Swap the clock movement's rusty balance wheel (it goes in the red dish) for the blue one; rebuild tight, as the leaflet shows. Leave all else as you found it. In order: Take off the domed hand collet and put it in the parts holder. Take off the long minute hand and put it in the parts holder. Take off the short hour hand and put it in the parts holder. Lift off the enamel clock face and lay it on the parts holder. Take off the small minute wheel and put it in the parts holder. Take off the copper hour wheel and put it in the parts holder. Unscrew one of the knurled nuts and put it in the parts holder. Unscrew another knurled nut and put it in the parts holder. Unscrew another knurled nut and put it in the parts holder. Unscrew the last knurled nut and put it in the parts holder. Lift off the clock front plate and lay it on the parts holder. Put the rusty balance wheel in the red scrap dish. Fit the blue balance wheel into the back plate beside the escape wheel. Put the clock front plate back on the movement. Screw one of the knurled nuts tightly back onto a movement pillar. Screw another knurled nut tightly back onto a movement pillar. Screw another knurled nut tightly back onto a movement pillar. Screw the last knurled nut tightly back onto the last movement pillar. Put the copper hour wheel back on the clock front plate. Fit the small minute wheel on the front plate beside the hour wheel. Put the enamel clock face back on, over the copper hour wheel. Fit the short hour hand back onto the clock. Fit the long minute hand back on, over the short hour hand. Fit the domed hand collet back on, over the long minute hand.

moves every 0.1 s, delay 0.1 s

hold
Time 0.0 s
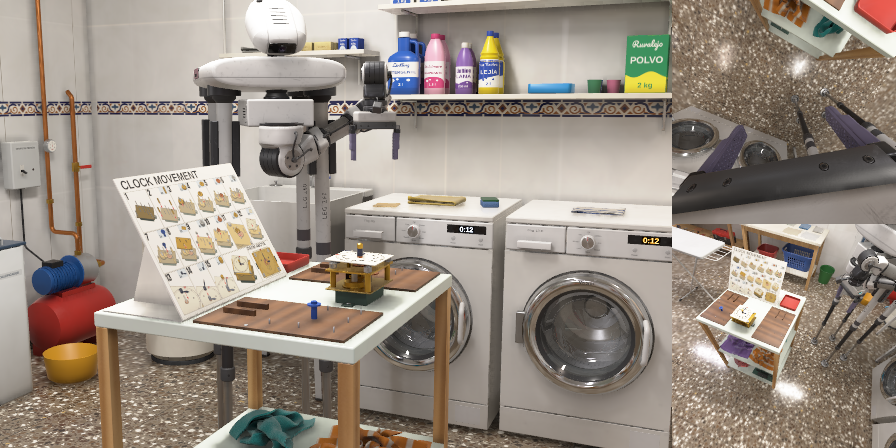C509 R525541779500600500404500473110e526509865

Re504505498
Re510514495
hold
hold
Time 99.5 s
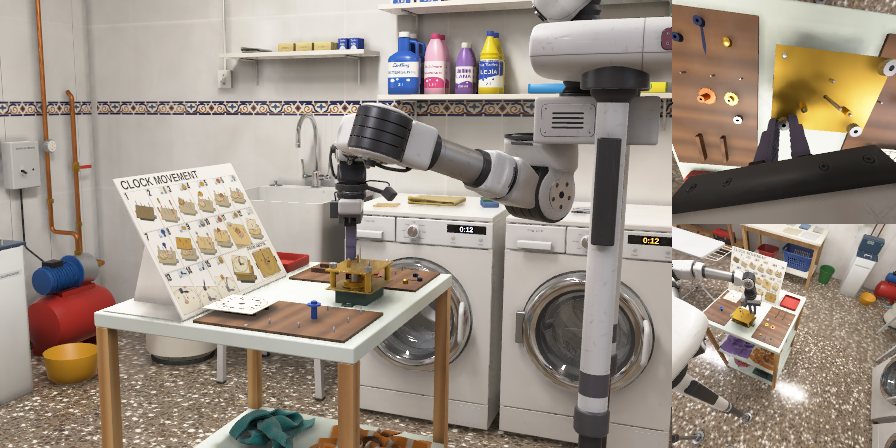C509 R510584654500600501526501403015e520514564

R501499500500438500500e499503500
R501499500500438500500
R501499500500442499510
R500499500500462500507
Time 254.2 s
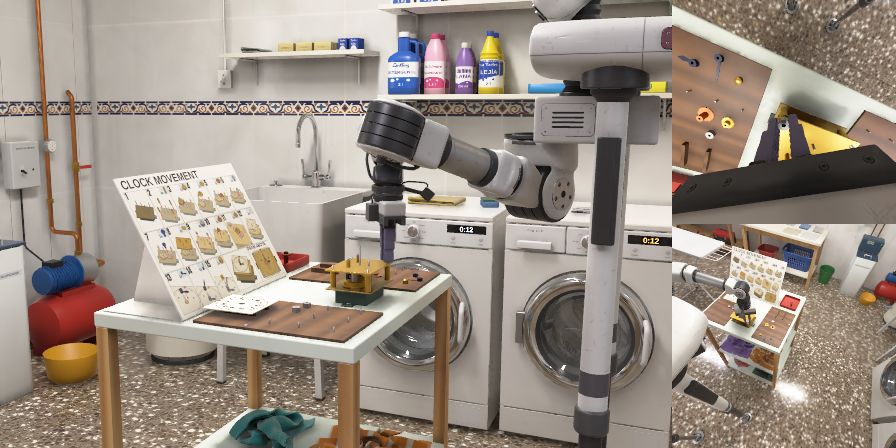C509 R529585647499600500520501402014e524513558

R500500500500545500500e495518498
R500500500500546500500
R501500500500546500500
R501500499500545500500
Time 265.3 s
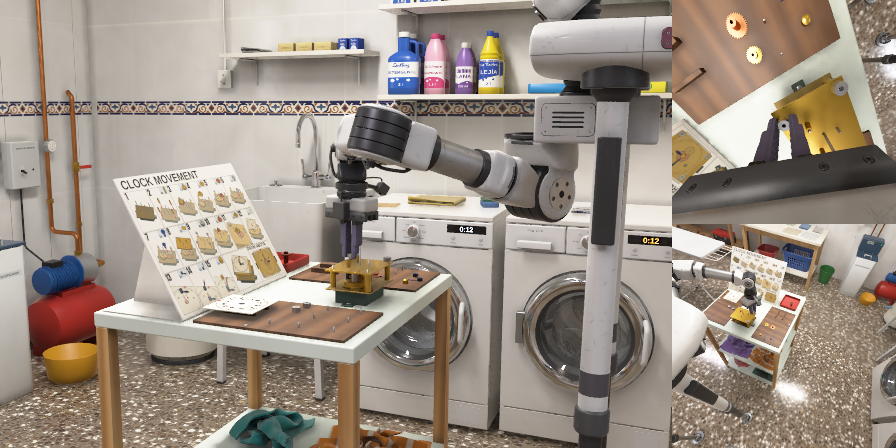C509 R510584654500600501561501420015e519516564

R500501500499562500500
R501501500500562499500
R501501500500561499500
R500501500500561500500
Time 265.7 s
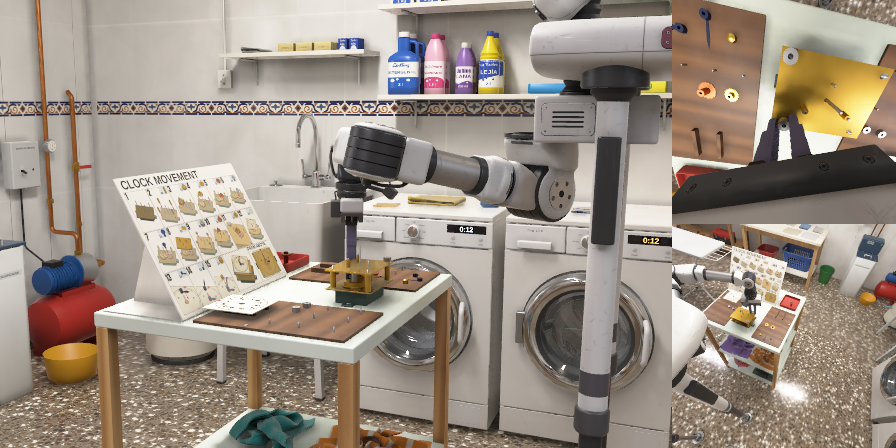C509 R510584654500600500479500402015e517523564

R500501500500561500500
R501501500500562500500
R501502500500562499500
R501502500500561499500e497517500
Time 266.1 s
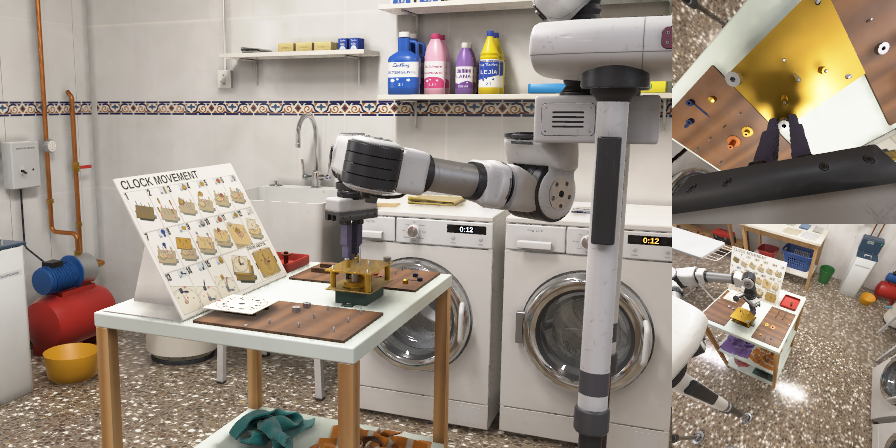C509 R510584654500600501408500462015e517528563

R501502500500561499500
R501502500500562500500
R501502500500562500500
R501502500500561499500
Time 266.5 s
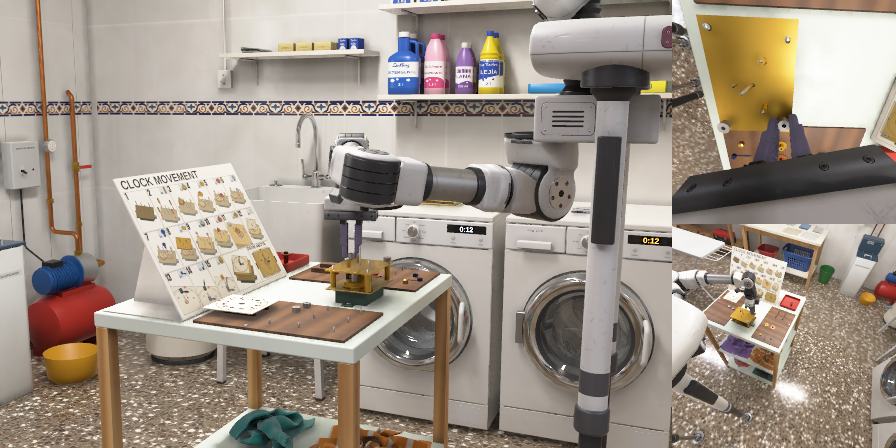C509 R510584654500600501407499536015e516533564

R501502500500561499500
R501502500500561499500e498513503
R501502500499562499500
R501502500500562500500
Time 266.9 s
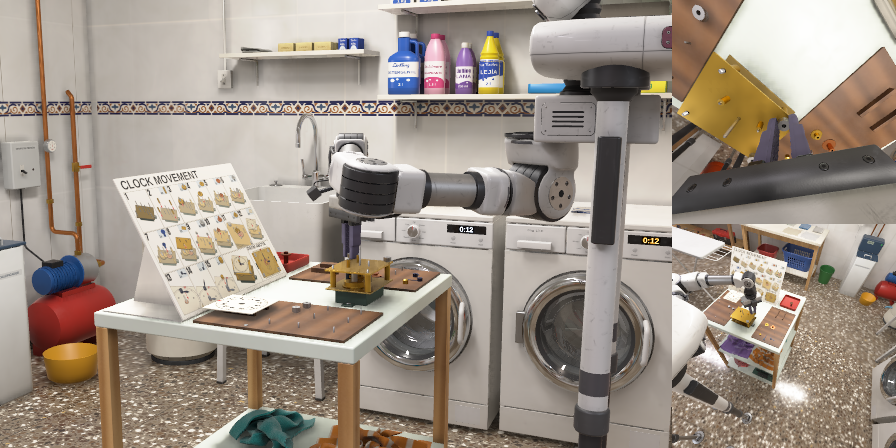C509 R510584654501600501466499594015e515537564

R501502500500562500500
R501502500500561500500e500496501
R501502500500561499500e501491499
R501502500500561499500
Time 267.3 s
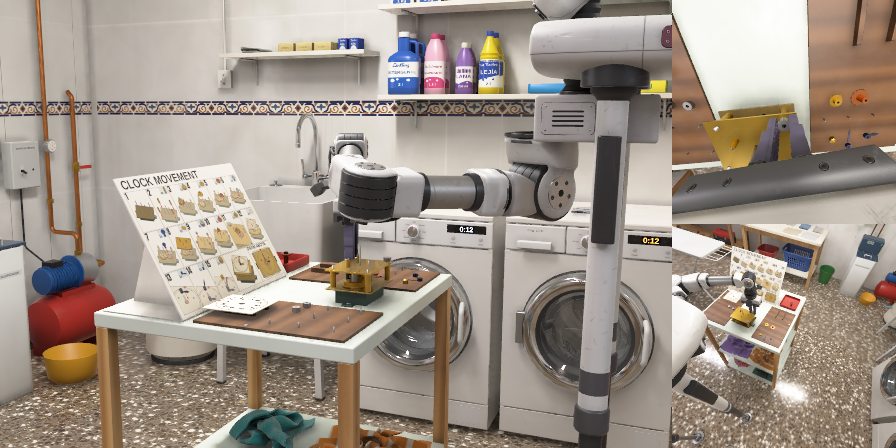C509 R510584654500600501549499587015e515536564

R501502500499561500500
R501502500500558500510
R501502500500538500506
R501502500500512499500
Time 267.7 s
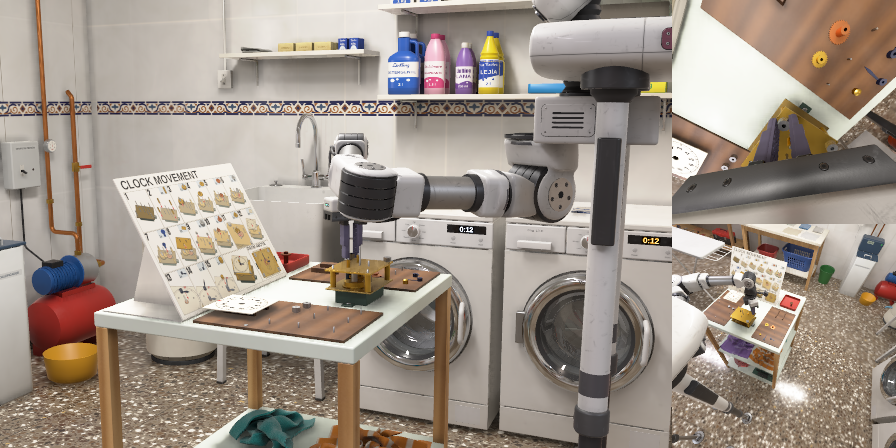C509 R510584654500600500595500532015e515538565

R501502500499479499500
R500500500500453500500
R500499500500440501500
R500499500500438500500
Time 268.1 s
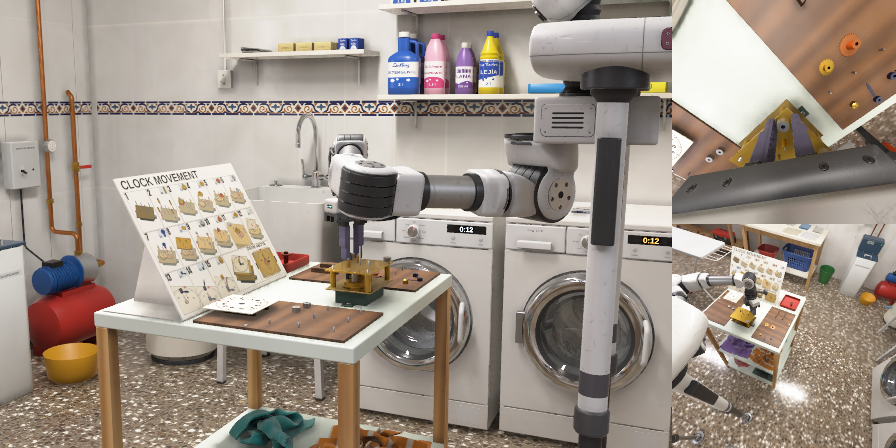C509 R510584654500600500567500574021e515536564

R500500500500438500500e501493499
R500500500500438500500
R500500500500438500500
R500500500500438500500
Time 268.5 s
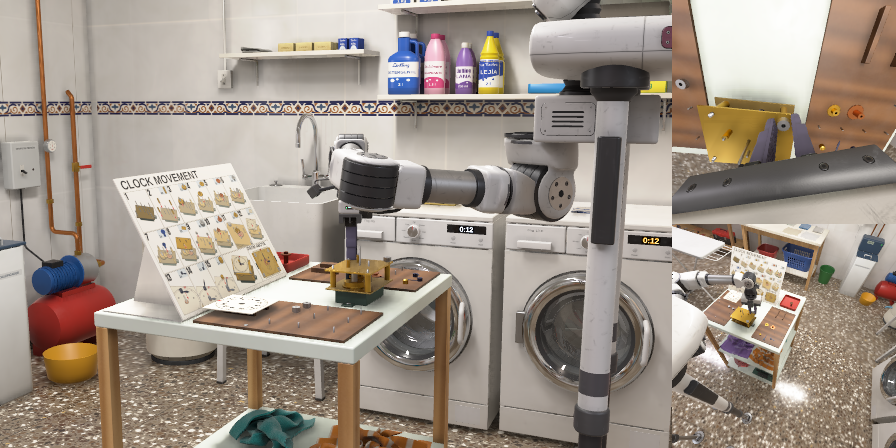C509 R510584654501600501486500599021e516533564

R500500500500438500500
R500500500500438500500
R500500500500438500500
R499500500500437500500
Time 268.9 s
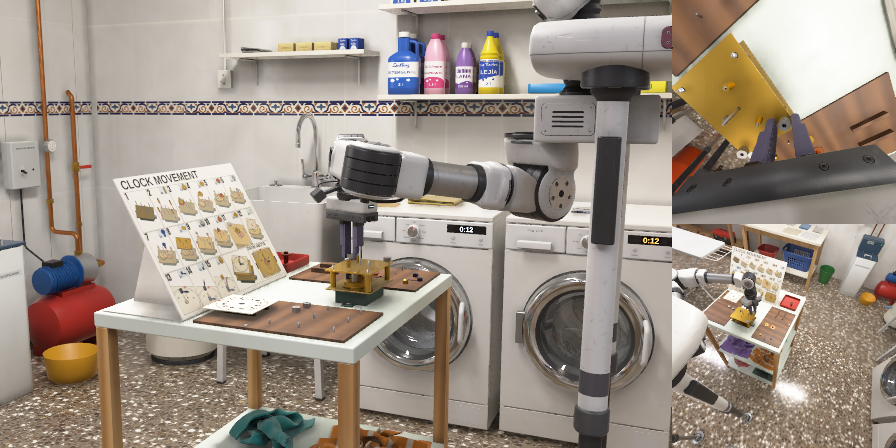C509 R510584654501600501410500543021e516527564

R499499500500437500500
R500499500500438500500
R500500500500438501500e503488500
R500500500500438501500
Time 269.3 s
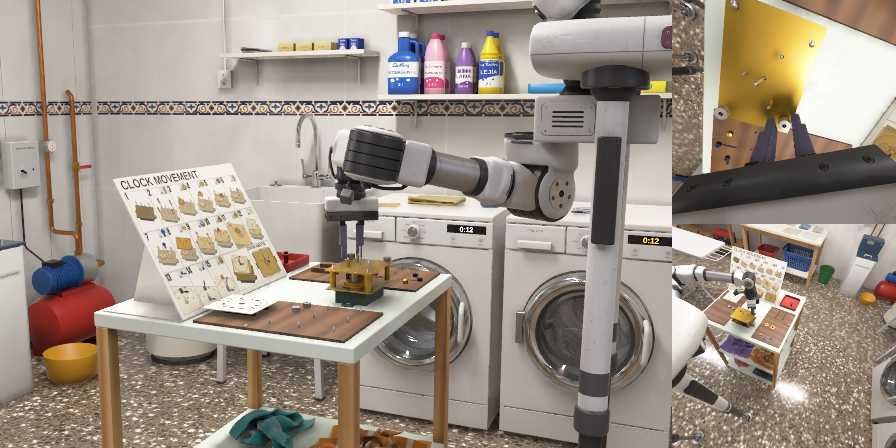C509 R510584654500600501406500467021e518521564

R500500500500438500500
R500500500500438500500
R500500500500438500500
R500500500500438500500e503488501
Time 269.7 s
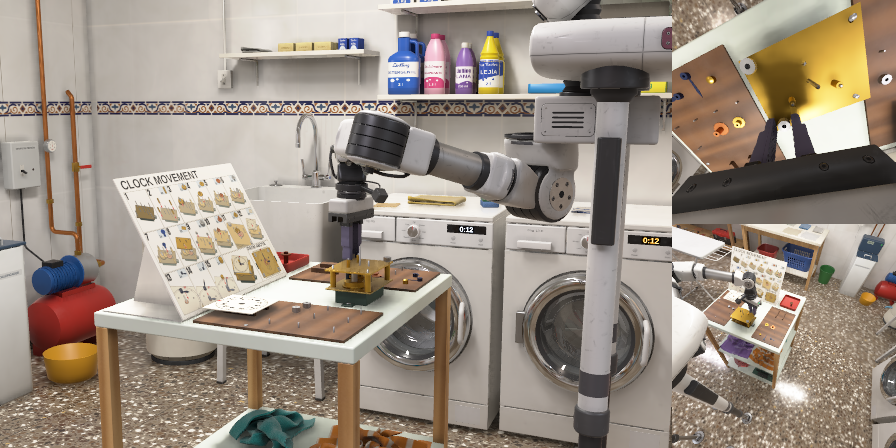C509 R510584654500600500465500406021e519515565

R500500500500438500500e500500499
R500500500500438500500
R500500500500438500500e500499500
R500499500500438501500e499502500
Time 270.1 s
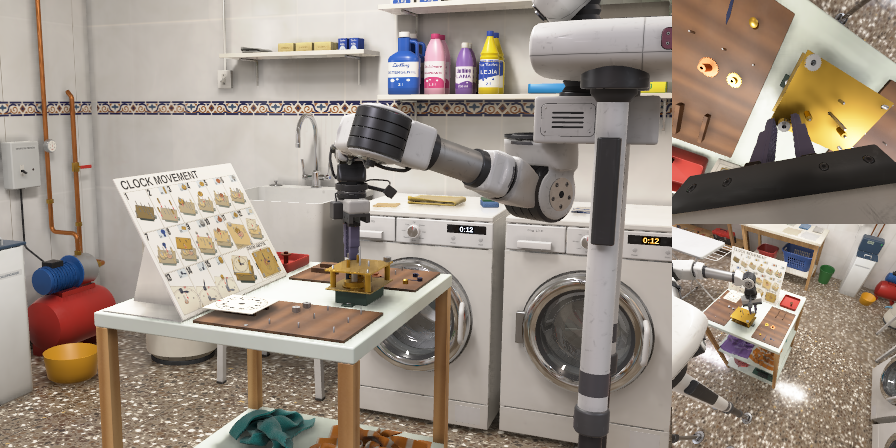C509 R510584654500600500550500413021e520513565

R500500500500438501500
R500500500500442500479
R500500500500462500500
R500500500500484500500
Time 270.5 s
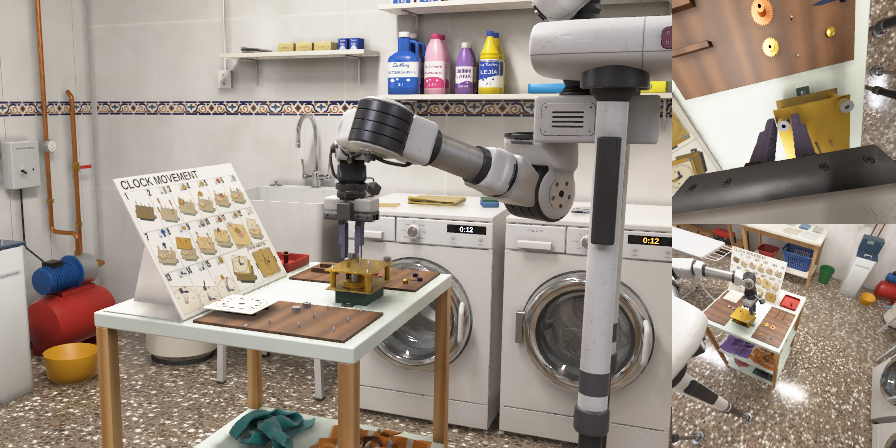C509 R510584654500600500596500471021e521510566

hold
hold
hold
hold
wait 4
